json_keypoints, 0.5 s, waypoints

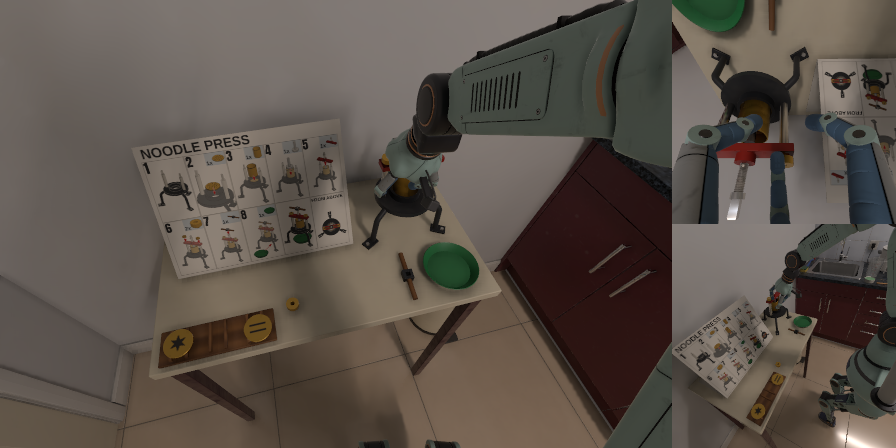R 514 90 213, 43 10 -90, 23 95 22, 54, tips 0 -36 146, 31 18 146, -32 9 145. Base. Camera 48 209 653, 62 0 -78, 0 -100 0
{"arm": {"points": [463.3, 77.4, 321.4, 505.7, 54.7, 205.4, 523.0, 124.7, 221.6], "thumb": [0.0, -35.9, 146.5], "index": [31.1, 17.9, 146.4], "middle": [-32.0, 8.6, 145.3]}, "base": [0.0, 0.0, 0.000]}

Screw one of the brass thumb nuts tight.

{"arm": {"points": [489.6, 94.7, 319.2, 531.5, 70.5, 202.7, 549.1, 143.9, 219.5], "thumb": [0.0, -35.8, 146.9], "index": [31.1, 18.0, 146.3], "middle": [-31.1, 23.1, 147.1]}, "base": [0.0, 0.1, 0.000]}
